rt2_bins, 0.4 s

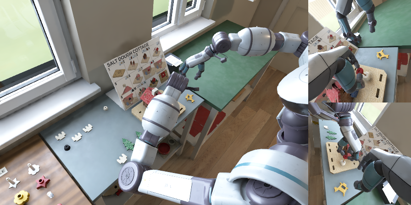R 641 -269 172, 0 0 -100, 70 71 0, 45, tips 21 25 153, 30 91 155, 6 91 154. L 648 -136 97, 1 -1 -100, -71 71 -1, 11, tips 24 -35 134, 26 -79 135, 9 -55 82. Base. Camera 226 533 926, 42 -50 -75, -72 -69 6

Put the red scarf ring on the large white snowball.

0 128 128 128 128 128 128 157 128 128 128 128 128 128 128 128 128 129 127 119 130 128 128 255 128 128 128 128 128 128 128 128 128 128 128 128
